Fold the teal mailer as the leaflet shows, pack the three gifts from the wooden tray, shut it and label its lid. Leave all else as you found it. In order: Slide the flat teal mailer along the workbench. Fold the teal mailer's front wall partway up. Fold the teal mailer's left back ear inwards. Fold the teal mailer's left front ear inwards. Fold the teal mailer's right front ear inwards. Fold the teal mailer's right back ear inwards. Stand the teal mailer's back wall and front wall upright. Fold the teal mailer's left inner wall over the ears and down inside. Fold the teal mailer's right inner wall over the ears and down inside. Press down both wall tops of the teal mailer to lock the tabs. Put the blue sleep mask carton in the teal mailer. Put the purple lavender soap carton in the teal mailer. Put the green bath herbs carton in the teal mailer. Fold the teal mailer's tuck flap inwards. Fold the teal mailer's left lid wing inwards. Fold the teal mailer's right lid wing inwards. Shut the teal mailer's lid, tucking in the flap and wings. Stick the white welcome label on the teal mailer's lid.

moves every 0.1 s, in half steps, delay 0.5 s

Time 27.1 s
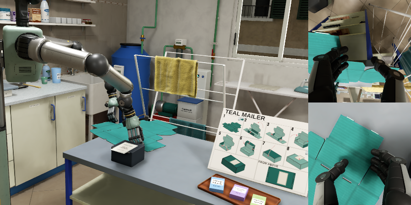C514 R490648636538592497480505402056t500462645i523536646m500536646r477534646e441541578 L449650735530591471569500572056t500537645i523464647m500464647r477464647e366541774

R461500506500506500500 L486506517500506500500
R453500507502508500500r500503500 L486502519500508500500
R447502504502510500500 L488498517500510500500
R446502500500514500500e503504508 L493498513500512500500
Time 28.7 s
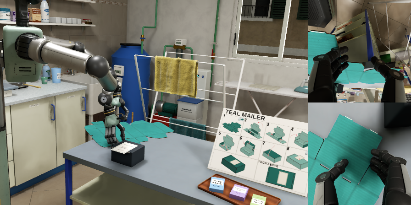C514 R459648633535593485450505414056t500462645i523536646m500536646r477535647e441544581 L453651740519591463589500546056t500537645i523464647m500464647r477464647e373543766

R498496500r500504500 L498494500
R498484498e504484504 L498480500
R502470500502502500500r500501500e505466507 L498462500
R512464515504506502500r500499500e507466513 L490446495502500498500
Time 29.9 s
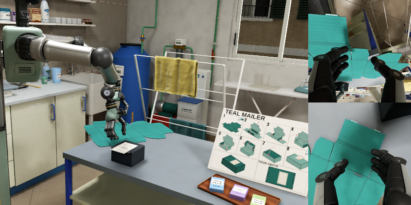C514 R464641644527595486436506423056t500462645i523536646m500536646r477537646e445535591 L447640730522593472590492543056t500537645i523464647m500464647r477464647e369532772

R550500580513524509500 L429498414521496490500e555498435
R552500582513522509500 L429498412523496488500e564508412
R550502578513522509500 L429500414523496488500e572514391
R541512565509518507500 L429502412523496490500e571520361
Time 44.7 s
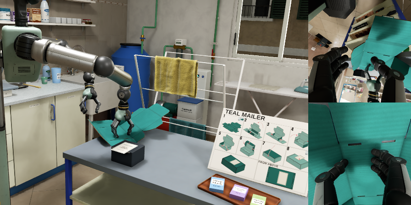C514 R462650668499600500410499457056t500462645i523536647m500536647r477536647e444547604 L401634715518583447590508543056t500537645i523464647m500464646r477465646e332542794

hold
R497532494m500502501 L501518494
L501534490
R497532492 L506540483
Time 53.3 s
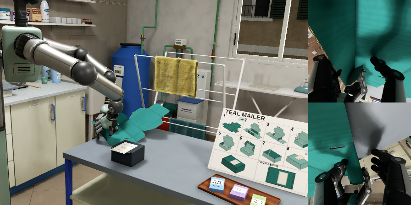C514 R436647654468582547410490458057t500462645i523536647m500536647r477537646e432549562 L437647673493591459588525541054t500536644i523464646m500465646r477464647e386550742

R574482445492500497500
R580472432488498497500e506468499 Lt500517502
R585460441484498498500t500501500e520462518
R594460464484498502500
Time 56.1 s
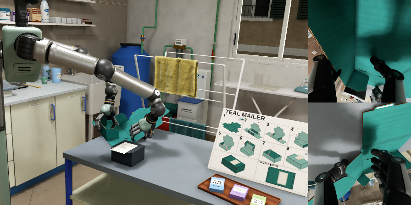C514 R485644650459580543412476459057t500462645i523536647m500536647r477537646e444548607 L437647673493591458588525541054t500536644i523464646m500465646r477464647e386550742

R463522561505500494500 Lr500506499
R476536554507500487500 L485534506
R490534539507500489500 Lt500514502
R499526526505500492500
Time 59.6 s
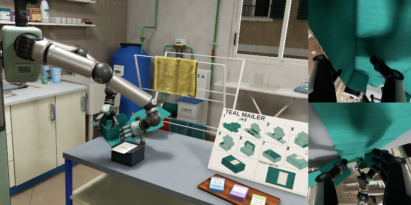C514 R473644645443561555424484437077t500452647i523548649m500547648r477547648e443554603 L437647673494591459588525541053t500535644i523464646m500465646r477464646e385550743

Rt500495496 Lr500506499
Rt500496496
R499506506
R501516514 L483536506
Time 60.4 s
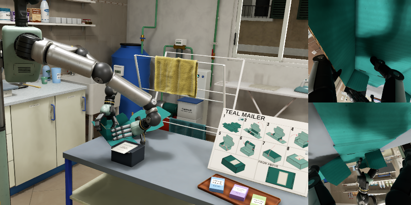C514 R472644645443561555424484437126t500398626i523600630m500602629r477602629e443554603 L437647673493591458588525541054t500536644i523464646m500465646r477464647e385550743

R481498530500502498500
R476490518
R471484505500502498500
R464480498500502496500
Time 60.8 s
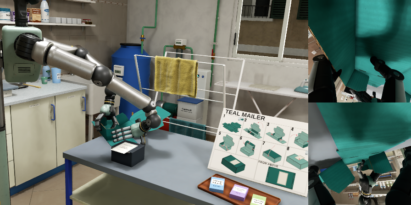C514 R472649651442561555424484437126t500398625i523600630m500602629r477602629e441560609 L437647673494591458588525541054t500536644i523464646m500465646r477464647e385550743

R458484500501508494500
R453490507501518492500
R460492514503524490500
R472496517505524490500
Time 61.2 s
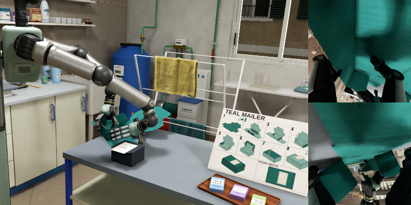C514 R468649656444561556423485438126t500397624i523600630m500602629r477602629e442556603 L437647673494591458588525541054t500536644i523464646m500465646r477464647e385550743

R484500518505516494500t500501501 Lr500505499
R493500513502506498500
hold
Lt500514502
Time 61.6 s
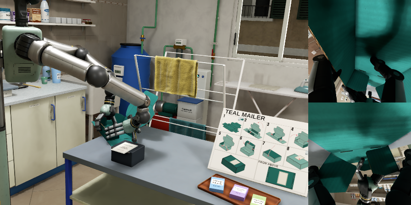C514 R461645656454564562416491447126t500397624i523600630m500602629r477603628e436557576 L437647673494591459588525541054t500536644i523464646m500465646r477464647e385550743

Ri500499500r500499501
R495500506i500495503r500495504
Ri500492504r500491505
R498498504i500491506r500488507 Lt500514502
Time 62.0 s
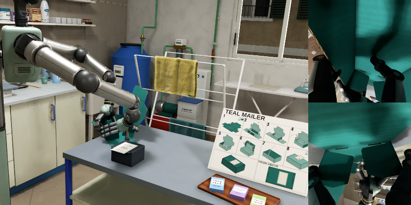C514 R459645658464564567410494457126t500397624i523600630m500602629r477603628e433558569 L437647673494591459588525541054t500536644i523464646m500465646r477464647e385550743

R498496500500496498500i500489507r500502498
R500496500i500489508r500506496
R500496500502496498500i500488508
R500496498i500492505r500501499
R500496498t500507506i500499500m500496503r500494504
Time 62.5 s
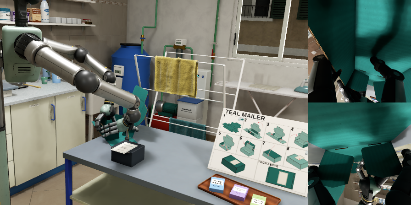C514 R459645657463564567410494456126t500397624i523594634m500602629r477598631e433558569 L437647673494591459588525541054t500536644i523464646m500465646r477464646e385550743

Rt500514510i500496501m500493506r500490507
Rt500519512i500493502m500490507r500489507
Rt500516510i500491504m500492506r500491506 Lr500504500
Rt500514509i500488505m500492505r500491505
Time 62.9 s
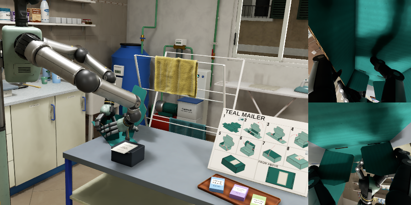C514 R459644657462564567411494455126t500398625i523584641m500602629r477600630e433557569 L437647673494591459588525541053t500536644i523464646m500465646r477464646e385550743

Rt500512507i500485506m500492504r500491504 Lr500502500
Rt500511506i500484506m500492503r500491503
Rt500512507i500481507m500491503r500491504 Lr500499500
Ri500481507r500495503 Lr500497500
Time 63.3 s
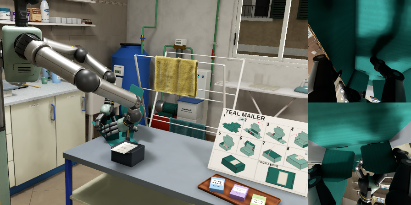C514 R460643656462564567411495455126t500407632i523582641m500595634r477591636e433557569 L437647673494591459588525541053t500535644i523464646m500465646r477466646e385550743

Ri500481507
Rt500509505i500480507m500497502r500495503 Lt500515502
Ri500479507m500496503r500494503
Rm500494503
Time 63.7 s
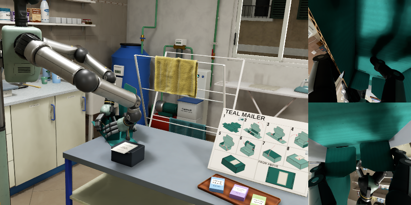C514 R460643656463564567411496455126t500414636i523578643m500585639r477583640e433557568 L437647673494591459588525541053t500535644i523464646m500465646r477467646e385550743

Ri500478507m500493503
Rm500492503r500494503 Lt500511502i500501500m500501500
R499504506i500478506 L481522506t500500501i500504500m500504500r500504500
R498500502t500508504i500477506m500492503 L477504506495498512500t500495501i500508500m500508500r500507500
L475480507t500490501i500510500m500510500r500510500
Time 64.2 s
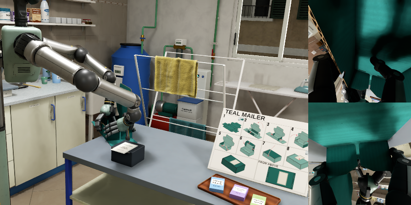C514 R460643655462564567411495454126t500416638i523576645m500580642r477581641e433557568 L437647673494591459588525541053t500536644i523464646m500465646r477465646e385550743

Rm500491504 L477450506493496507500t500489500i500506500m500505500r500510500e491476529
Rt500513507i500476506m500488506r500492504 L475424511492496499500t500495500i500505500m500505500r500504500e482460552
Rr500493503 L463414524493496493500t500495500i500504500m500504500r500504500
Rm500488505r500494503 L453420543493496489500t500496499i500502500m500503500r500501500
Rt500518509i500477504m500486505r500493503 L450430559491496487500t500499500m500501500r500499500
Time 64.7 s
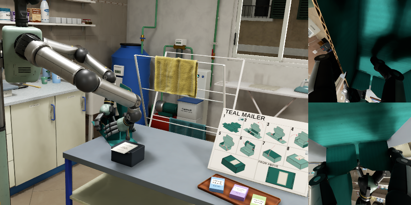C514 R460643656462564567411495454126t500415638i523574646m500578642r477579642e433557568 L435646674491590457586528541045t500533645i523470647m500471647r477470646e384550745

L448456577491498489500t500499500r500500501
Rt500518509r500495502 L448482595491498491500t500494498i500503499m500503499r500503499
L447500601491498493500t500499500i500501500m500501500r500502500
Rt500517508i500481503m500488504r500498501 L447506603489498493500t500497500i500502500m500502500
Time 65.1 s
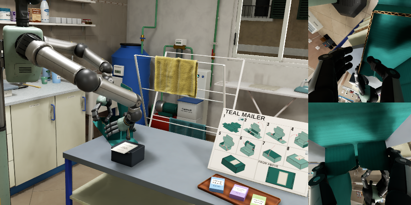C514 R460642656461564567411495454126t500412637i523571647m500576645r477577644e433556568 L428629679496588453586526543033t500526645i523476647m500476647r477476646e377541762

Rt500516508m500489503 L445520601490498497500t500502501i500500501m500500501
Rt500515508i500482504m500492503r500500501 L445538601494498501500e419506540
L446548597494500503500e437504528
Rt500516508m500491503 L446552597494500503500
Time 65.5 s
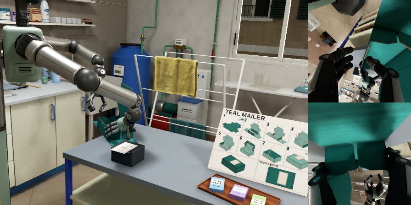C514 R460643656461564567411494454126t500411637i523570647m500575645r477576644e433556568 L418623698504585447587523543028t500523644i523477646m500477646r477477646e357540781

Rt500517509i500480504m500489504r500497501 L446552597494498503500
Rr500497501 L444552597494498503500
L461558566
Rr500499500 L484566522
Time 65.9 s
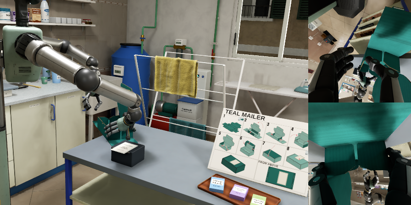C514 R460643656462564567411495454126t500411637i523570647m500575645r477578644e433556568 L406630720505581442587525543029t500524645i523477647m500477647r477477646e339541792

L501568494
L505566486
Rt500515507i500481504m500491503r500501500 L508546481
Rt500514507m500492503 L513520471
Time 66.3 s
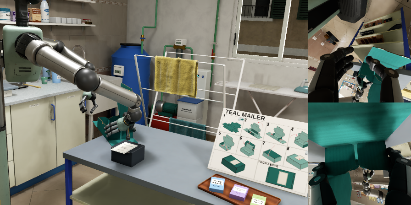C514 R460643656462564567411495454126t500411637i523570647m500575645r477578644e433556568 L396642739504578438586529542030t500524645i523477647m500477647r477477646e328544794

Rt500515507 L513502471
Rt500517508i500479504m500489504r500498501 L510498477e521500494
Ri500478504m500488504r500497501 L506498485
Rt500518509i500477505m500487505
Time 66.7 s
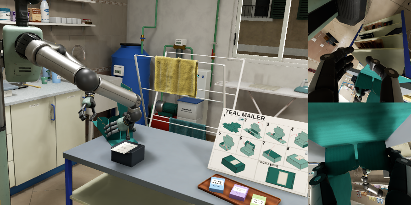C514 R460643656462564567411495454126t500412637i523570647m500576645r477578644e433556568 L397655737503578438586529542030t500524645i523477647m500477647r477477646e333551791

Ri500476505m500486505 L498496496500500500500
Rm500485505
hold
R498500500 L502494498
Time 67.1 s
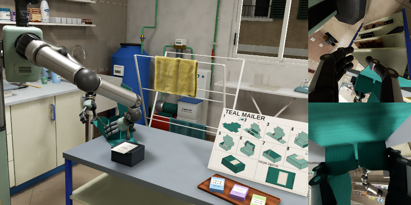C514 R460643656462564567411495454126t500412637i523570647m500576645r477579644e433556568 L399656732504579438586529542029t500524645i523477647m500477647r477477646e336552790

R498498500 L506486499
Rr500499500 L510476499500502500500
L512470499
R496494502t500518508m500486504r500501499 L516460500500502498500
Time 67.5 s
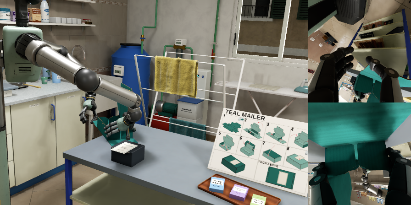C514 R460643656461564567411495454126t500412637i523570647m500576645r477578644e433556568 L399655732504579439586529543030t500524645i523477647m500477647r477477646e336552790

R494488501 L516452498500502496500
R494478501500498500500t500519509i500479504m500489504r500488505 L517444494503502492500t500502501
R494466501 L515436488503502488500
R494452501 L511430489
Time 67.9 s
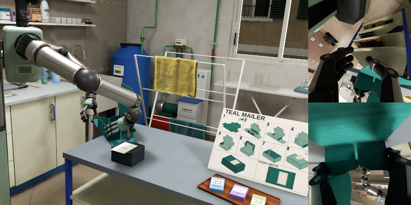C514 R460642655462564567411495455126t500411637i523569647m500575645r477578644e433556567 L401651732503579439586529542029t500524645i523477647m500477647r477477646e337550791

R494440501t500519509i500481503m500490503r500492503 L505430494
R496430504 L502428498500500498500
R494428503t500519510i500482503r500491503 L500428498t500503500
R494432503t500520510r500490503 L500432498e497468506
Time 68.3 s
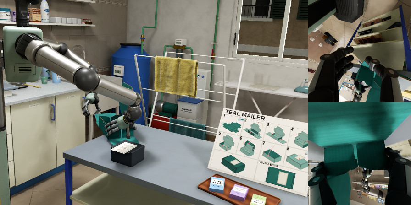C514 R460638655463564567411495455126t500410636i523568648m500574646r477575645e432554565 L405640731507580440588524542029t500523645i523477647m500477647r477477646e335545792

R494440501 L500440498e500468504
R496452502t500519510i500483503m500492503r500490504 L500452498500502500500
R496466502 L500466500
R496480502 L500478500t500502501
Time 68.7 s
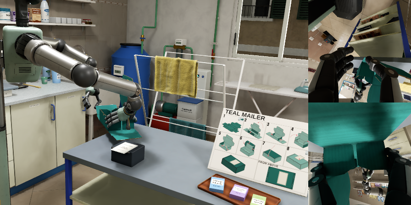C514 R460625655463564567411495455126t500409635i523567648m500573646r477574645e431549561 L405626731508580441588523542029t500524645i523477647m500477647r477477646e331538794

Ri500485503m500493502r500489504
hold
Rt500519510i500486503r500488504 L498498498
hold
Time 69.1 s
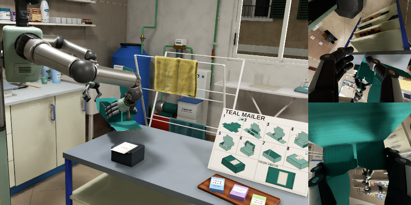C514 R460615655463564567411495455126t500409635i523566648m500573646r477574646e431545559 L405616731508580441588522542030t500525645i523477647m500477647r477477646e330533795

Rt500518510r500487504 Lt500501500 B497497502
B490489506
Ri500487502m500495501r500486504 B480480512
Rt500516509i500490502m500499500r500490503 Lt500501500 B471470517
Rt500514508i500493502m500504499r500495502 B464464520
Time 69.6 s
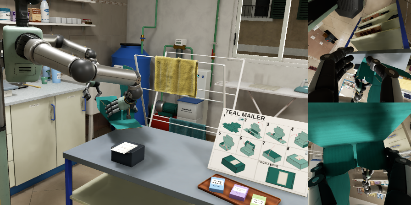C514 R460614655463564567411495455126t500409635i523566648m500573646r477574646e431545559 L405615731508580441588523542031t500526645i523477647m500477647r477477646e330533795

Rt500512507i500497501m500506497r500499501 B459458522
Rt500510506i500498500m500506497r500500501 Lt500501500 B457456524
Ri500499500r500499500 B457456525
Rt500510505m500501499r500496501 B460459524
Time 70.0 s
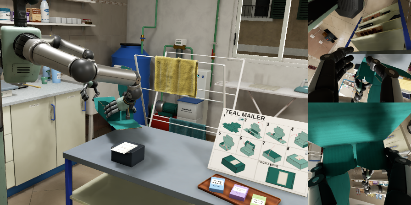C514 R457614651460564565412494452126t500408635i523566648m500573646r477573646e430545552 L400615724509580441586523545030t500525645i523477647m500477647r477477646e321533785

Rt500511506i500497501m500498501r500493502 Lt500501500 B465463521
Rt500514508i500494502m500494503r500489504 B471470517
Rt500521510i500489503m500491504r500484506 Lt500501501 B479479512
Ri500488503m500492503r500483506 B488488507
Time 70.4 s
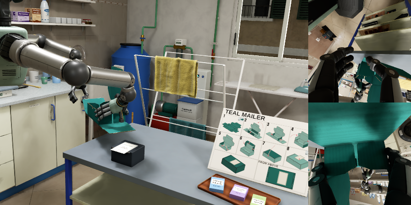C514 R448614634456564563416495446126t500410636i523568647m500579643r477578645e429545535 L386614703514580442583522551030t500525645i523477647m500477647r477477646e304533760

Rt500520509i500490502m500492503r500482506 B496494503
Rt500518509i500492502m500492503r500481506 B497491505
Rt500516508i500493501 B493480512
Rt500516508i500495501 B488466520
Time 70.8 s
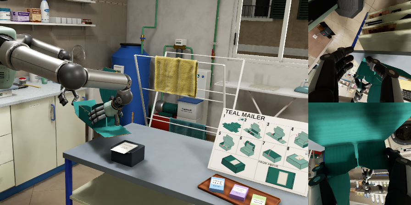C514 R444614622453564561419495442126t500412637i523567648m500577644r477577645e430545524 L378614689517581443580522555029t500524645i523477647m500477647r477477646e293533741

Rt500514507i500498500m500494502r500484505 B484455525
Rt500511506i500501499m500497501r500490503 B481448529
Rt500509505i500503499m500498501r500493502 Lt500502500 B480442533
Rt500508505i500503499m500499500r500495502 B480441535
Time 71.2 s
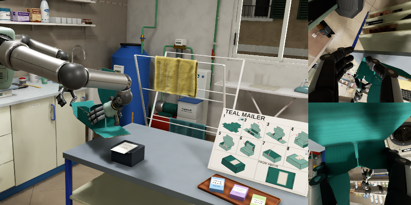C514 R444614623451565559420494440126t500412637i523565648m500576645r477576645e432545521 L377616688518580443579523557029t500524645i523477647m500477647r477477646e291533736

Rt500507504m500501499r500497501 B480441535
Rt500509505i500501500m500498501r500494502 B481443533
Rt500510506m500496502r500492503 B483449530
Rt500511506i500499500m500494503r500490504 B485455526
